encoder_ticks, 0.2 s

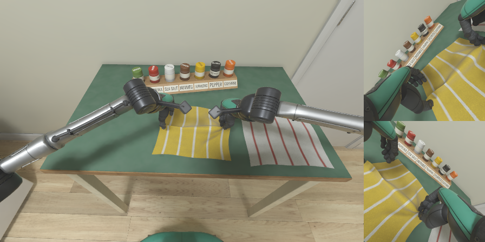R joints 73 58 -87 120 -143 63 -115, 485 -148 48, 0 0 -100, 99 15 0, 0, tips 17 37 123, 23 49 124, 7 46 125, -10 43 56, -22 42 51. L joints 51 35 -60 110 29 -75 47, 507 53 50, 1 0 -100, -96 27 0, 50, tips 15 -14 124, 21 -79 125, 4 -79 125, -13 -79 122, -28 -81 109. Torso joints 250. Base. Head 0 44. Camera 132 0 498, 63 0 -77, 0 -100 0
2882,2708,1062,3410,423,2759,740,0,17,37,123,23,49,124,7,46,125,-10,43,56,-22,42,51,2631,2448,1365,3296,2377,1195,2580,50,15,-14,124,21,-79,125,4,-79,125,-13,-79,122,-28,-81,109,250,0,0,2048,2048,2548

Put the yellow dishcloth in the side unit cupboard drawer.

2882,2708,1062,3410,423,2759,739,0,17,52,117,21,42,121,5,38,120,-10,43,56,-22,42,51,2630,2448,1364,3295,2376,1197,2580,50,15,-15,124,21,-79,125,4,-79,125,-13,-79,122,-28,-81,109,250,0,0,2048,2048,2550
